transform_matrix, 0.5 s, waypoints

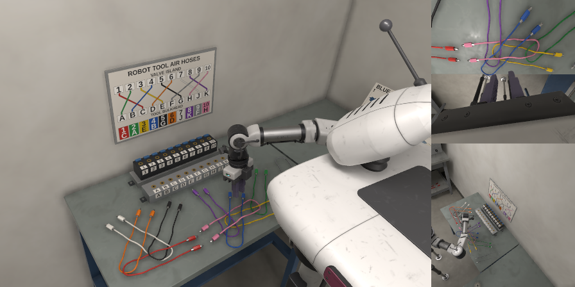R 580 10 162, -12 -5 -99, 38 -93 0, 24. Base. Camera -142 542 1025, 69 -41 -60, -47 -88 6
matrix: 0.918 0.378 -0.118 0.580 0.374 -0.926 -0.054 0.010 -0.130 0.005 -0.992 0.162; gripper: 0.024
base: 0.000 0.000 0.000

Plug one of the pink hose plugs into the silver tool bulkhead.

matrix: 0.957 -0.248 -0.150 0.567 -0.245 -0.969 0.035 0.051 -0.154 0.004 -0.988 0.132
